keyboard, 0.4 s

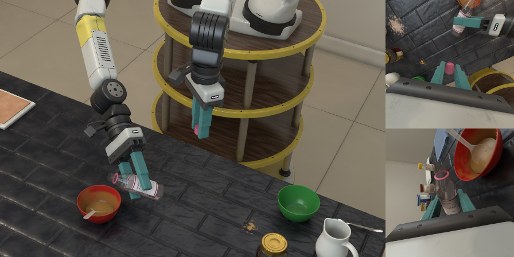R -58 1098 1124, 37 45 -81, -51 83 23, 44. L 77 936 1172, 0 100 0, -39 0 92, 26. Camera 1164, 4 62 78, 100 -6 0

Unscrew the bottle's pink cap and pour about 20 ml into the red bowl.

R> f2 s2 l1 x10 L> x25
